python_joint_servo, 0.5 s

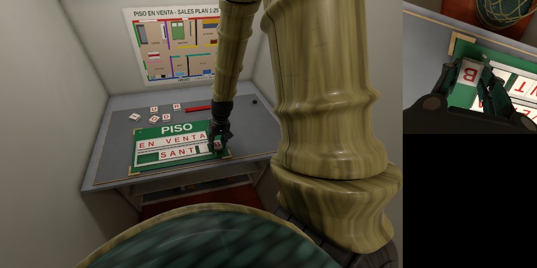R joints 144 4 -10 134 12 -11 -9, 520 -306 52, -1 0 -100, 22 97 0, 44. Torso joints 631. Head -25 48. Camera 122 -34 648, 61 -28 -74, -42 -91 0
arm.servo_j([2.519, 0.066, -0.169, 2.331, 0.210, -0.196, -0.156])
arm.gripper.move(0.044)
torso.move(0.631)
head.move(-0.436, 0.839)

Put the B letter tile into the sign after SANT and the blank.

arm.servo_j([2.484, 0.059, -0.144, 2.324, 0.221, -0.167, -0.143])
arm.gripper.move(0.040)
